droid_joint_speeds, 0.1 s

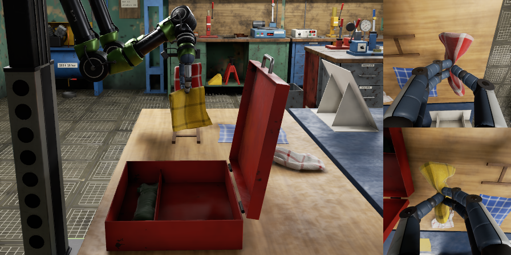R joints 0 11 112 -43 -111 -118, 507 -285 263, -1 0 -100, -14 99 0, 0, tips 0 -15 143, 12 -2 144, -12 -2 145. L joints 0 11 113 -43 -110 -118, 506 295 263, 0 0 -100, 14 99 0, 0, tips 0 16 144, 12 1 145, -12 1 145. Torso joints 800. Base. Camera 524 -1801 545, 0 96 -27, 100 0 0

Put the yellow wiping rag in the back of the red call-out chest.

[-0.01, 0.00, 0.01, -0.01, -0.01, 0.00, 1.00, 0.000, 0.000, 0.000, 0.000, 0.000, 0.000, 0.000, 0.000, 0.000, 0.01, -0.01, 0.01, 0.01, 0.01, -0.01, 1.00, 0.000, 0.000, 0.000, 0.000, 0.000, 0.000, 0.000, 0.000, 0.000, 0.000, -0.006, -0.300, 0.00]
